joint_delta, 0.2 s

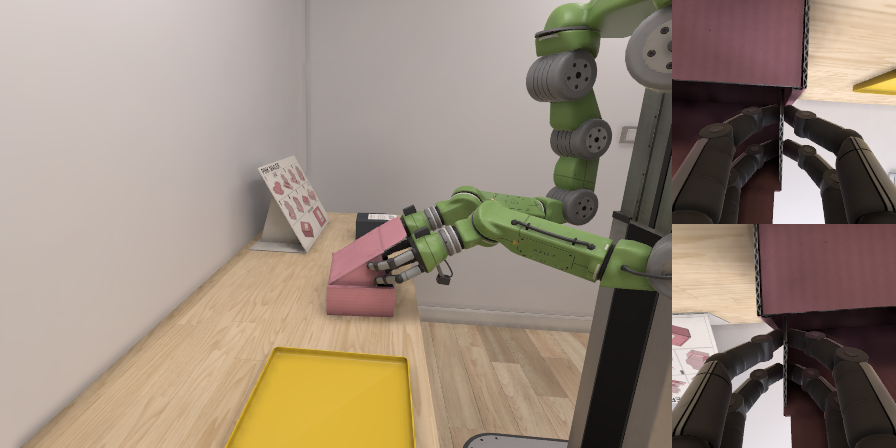R joints -19 -31 17 112 145 44 107, 511 -115 100, 90 5 -43, -4 100 3, 0, tips 18 -5 146, 18 8 146, -18 7 146, -18 -6 146. L joints -35 -32 26 104 117 60 129, 500 79 102, 90 7 -44, -9 100 -3, 0, tips 18 4 146, 18 -9 146, -18 -9 146, -18 4 146. Torso joints 730. Base. Camera 497 867 418, 11 -96 -26, -99 -12 1

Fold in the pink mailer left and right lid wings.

R500499495498502482507500t500522487i500472483m500468480r500530481 L496502491496488487520500t500479487i500529481m500529482r500472482 B500500500
